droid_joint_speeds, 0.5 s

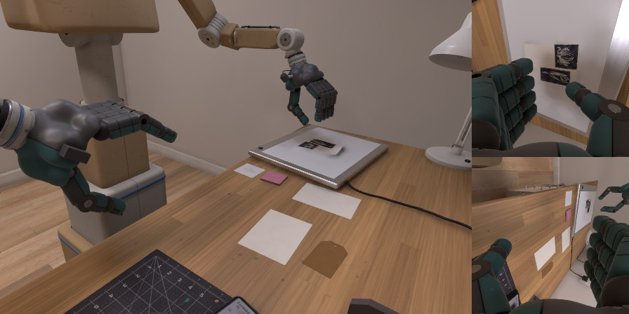R joints 6 28 87 83 -87 -85, 436 -207 167, 6 81 -58, 6 58 81, 128, tips 0 -79 181, 43 75 184, 14 75 184, -14 75 184, -43 75 184. L joints 0 41 92 43 -64 -4, 503 477 125, 46 -4 -89, -88 8 -46, 50, tips 0 39 180, 43 -37 184, 14 -37 184, -14 -37 184, -43 -37 184. Torso joints 662. Camera 860 -484 405, -53 74 -41, 81 59 3

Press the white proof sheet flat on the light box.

[0.01, 0.00, -0.01, 0.00, 0.00, 0.00, 0.17, 0.000, 0.000, 0.000, 0.000, 0.000, 0.000, 0.000, 0.000, 0.000, 0.000, 0.000, 0.000, 0.000, 0.000, 0.000, -0.73, 0.32, 0.43, 0.18, 0.98, 0.10, 0.68, 0.000, 0.000, 0.000, 0.000, 0.000, 0.000, 0.000, 0.000, 0.000, 0.000, 0.000, 0.000, 0.000, 0.000, 0.000, 0.000]
